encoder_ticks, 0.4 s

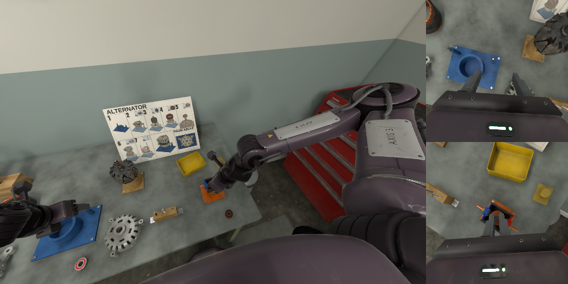R joints 102 51 -126 132 -42 -27 -59, 397 -98 102, 35 26 -90, 60 -80 0, 9. L joints 64 96 -74 130 -61 -22 -51, 409 392 145, 42 8 -90, 17 -99 0, 70. Torso joints 767. Base. Camera 130 -6 659, 64 -21 -74, -30 -95 1
3205,2633,618,3551,1571,1743,1381,9,2773,3143,1202,3533,1352,1792,1471,70,767,0,0,2048

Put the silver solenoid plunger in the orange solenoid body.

3205,2630,619,3550,1569,1743,1385,24,2773,3143,1202,3532,1352,1792,1471,70,767,0,0,2048
